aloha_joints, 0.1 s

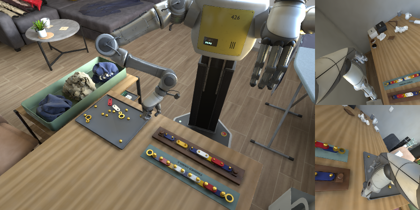R joints 54 57 -106 138 17 -101 146, 434 -240 86, 0 0 -100, 77 -63 0, 20, tips 16 26 122, 17 76 124, 7 47 80, -11 44 71. L joints 100 63 -58 123 83 -96 81, 581 128 582, 0 0 -100, -100 0 0, 104, tips 9 10 133, 25 -112 135, 6 -113 135, -11 -113 131. Torso joints 775. Base. Camera 1056 45 863, -66 -27 -71, -37 93 -1
[1.741, 1.095, -1.013, 2.145, 1.453, -1.681, 1.422, 1.00, 0.009, 0.010, 0.133, 0.025, -0.112, 0.135, 0.006, -0.113, 0.135, -0.011, -0.113, 0.131, 0.937, 0.993, -1.843, 2.409, 0.291, -1.765, 2.541, 0.19, 0.016, 0.026, 0.122, 0.017, 0.076, 0.124, 0.007, 0.047, 0.080, -0.011, 0.044, 0.071, 0.775, 0.000, 0.000, 0.000]

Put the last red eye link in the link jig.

[1.742, 1.094, -1.013, 2.144, 1.454, -1.682, 1.421, 1.00, 0.009, 0.010, 0.133, 0.025, -0.112, 0.135, 0.006, -0.113, 0.135, -0.011, -0.113, 0.131, 0.899, 1.135, -1.870, 2.433, 0.235, -1.690, 2.551, 0.19, 0.016, 0.025, 0.122, 0.017, 0.076, 0.124, 0.007, 0.047, 0.080, -0.011, 0.044, 0.072, 0.775, 0.000, 0.000, 0.000]
